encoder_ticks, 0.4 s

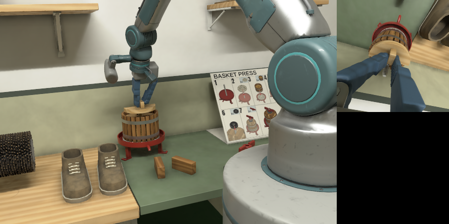R joints -18 40 92 -10 28 23, 685 193 206, 34 2 -94, -6 100 0, 13. Torso joints 333. Base. Camera -412 389 470, 93 -26 -26, -28 -96 -4
1841,2503,3099,1931,2369,2309,13,333,0,0,2048

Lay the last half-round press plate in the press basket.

1844,2502,3100,1933,2368,2306,0,333,0,0,2048
